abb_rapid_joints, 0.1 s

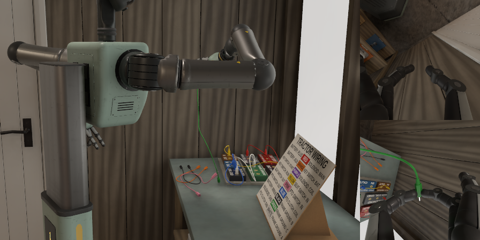R joints 85 33 -60 101 -62 14 73, 555 70 470, 10 82 -56, -8 56 82, 5, tips 0 -14 129, 23 81 144, 0 9 131, -23 81 144. L joints 75 127 -105 138 -63 -19 33, 151 506 130, 3 8 -100, -45 89 6, 21, tips 0 21 145, 23 -103 129, 0 -19 146, -23 -102 129. Torso joints 858. Base. Camera -540 -1266 606, 57 80 -19, 82 -58 1
T_ROB_R: MoveAbsJ [85.5,32.6,-60.2,100.7,-62.2,14.1,73.2], vmax, fine, tool0;
T_ROB_R: g_MoveTo 5.3;
T_ROB_R: Set_thumb [0.0,-13.9,128.9];
T_ROB_R: Set_index [23.0,80.9,143.7];
T_ROB_R: Set_middle [0.0,9.1,130.7];
T_ROB_R: Set_ring [-23.0,81.1,143.6];
T_ROB_L: MoveAbsJ [74.5,126.8,-105.1,138.2,-62.7,-18.7,33.4], vmax, fine, tool0;
T_ROB_L: g_MoveTo 21.4;
T_ROB_L: Set_thumb [0.0,20.6,144.5];
T_ROB_L: Set_index [23.0,-102.7,129.0];
T_ROB_L: Set_middle [0.0,-18.6,146.4];
T_ROB_L: Set_ring [-23.0,-102.3,129.2];
Set_torso [858.4];
Set_base [0.0,0.0,0.0];

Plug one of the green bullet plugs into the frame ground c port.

T_ROB_R: MoveAbsJ [88.7,33.7,-57.7,102.4,-60.0,13.5,75.1], vmax, fine, tool0;
T_ROB_R: g_MoveTo 0.0;
T_ROB_R: Set_thumb [0.0,-9.3,126.6];
T_ROB_R: Set_index [23.0,80.9,143.8];
T_ROB_R: Set_middle [0.0,3.0,127.6];
T_ROB_R: Set_ring [-23.0,81.9,142.7];
T_ROB_L: MoveAbsJ [74.6,126.6,-105.5,138.0,-62.3,-18.9,33.3], vmax, fine, tool0;
T_ROB_L: g_MoveTo 21.7;
T_ROB_L: Set_thumb [0.0,21.3,144.7];
T_ROB_L: Set_index [23.0,-102.9,128.7];
T_ROB_L: Set_middle [0.0,-18.5,146.3];
T_ROB_L: Set_ring [-23.0,-102.2,129.2];
Set_torso [860.3];
Set_base [-0.1,0.0,0.0];
